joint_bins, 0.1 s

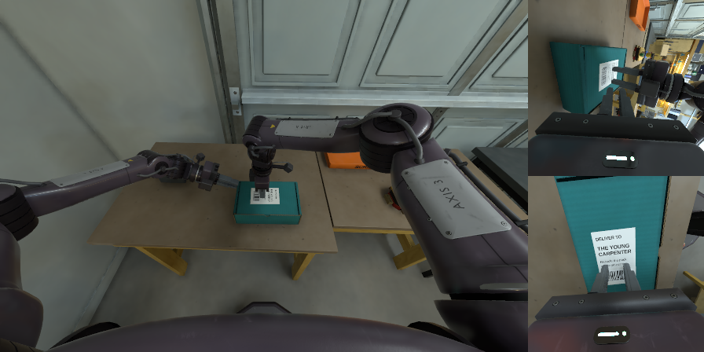R joints 97 1 -116 67 -69 16 69, 541 5 104, 0 0 -100, -100 2 0, 26. L joints 77 52 -102 82 -25 49 -43, 542 110 150, -2 -91 -42, -1 -42 91, 10. Torso joints 815. Base. Head 0 49. Camera 137 1 662, 65 0 -76, 0 -100 0

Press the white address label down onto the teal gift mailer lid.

124 126 126 124 130 127 127 61 128 127 128 128 128 128 129 24 128 128 128 128 128 128
